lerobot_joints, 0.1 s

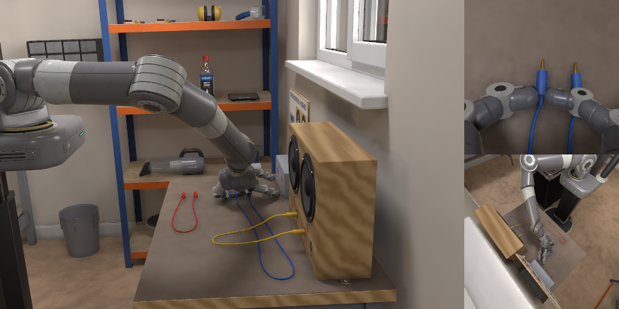R joints 32 86 56 98 -48 26 9, 588 287 8, 2 69 -73, 99 10 12, 6, tips 0 -16 157, 30 124 157, 0 13 160, -30 125 157. Torso joints 835. Camera 500 -1142 537, 5 96 -26, 100 -6 -3
{"j1.pos": 32.3, "j2.pos": 85.6, "j3.pos": 56.3, "j4.pos": 97.6, "j5.pos": -47.8, "j6.pos": 26.1, "j7.pos": 8.5, "grip.pos": 4, "thumb_x.pos": 0.0, "thumb_y.pos": -15.8, "thumb_z.pos": 157.0, "index_x.pos": 30.3, "index_y.pos": 124.3, "index_z.pos": 156.5, "middle_x.pos": 0.0, "middle_y.pos": 13.2, "middle_z.pos": 159.8, "ring_x.pos": -30.3, "ring_y.pos": 124.6, "ring_z.pos": 156.6, "t1.pos": 835.0}

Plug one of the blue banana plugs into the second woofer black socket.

{"j1.pos": 32.2, "j2.pos": 85.9, "j3.pos": 56.2, "j4.pos": 97.4, "j5.pos": -47.9, "j6.pos": 26.0, "j7.pos": 8.3, "grip.pos": 3, "thumb_x.pos": 0.0, "thumb_y.pos": -17.8, "thumb_z.pos": 158.0, "index_x.pos": 30.3, "index_y.pos": 124.3, "index_z.pos": 156.5, "middle_x.pos": 0.0, "middle_y.pos": 12.2, "middle_z.pos": 159.8, "ring_x.pos": -30.3, "ring_y.pos": 123.9, "ring_z.pos": 157.0, "t1.pos": 835.0}
